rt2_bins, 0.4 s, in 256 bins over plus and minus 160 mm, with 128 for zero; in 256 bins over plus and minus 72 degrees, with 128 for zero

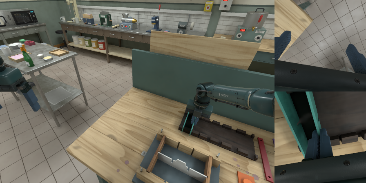R 592 -301 50, -1 0 -100, -50 -87 1, 3. L 421 371 316, 1 0 -100, 0 100 0, 110. Base. Head 0 36. Camera 117 0 594, 81 0 -59, 0 -100 0

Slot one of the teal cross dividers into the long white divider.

0 128 128 145 128 128 128 255 128 128 128 128 128 128 0 128 128 128 128 128
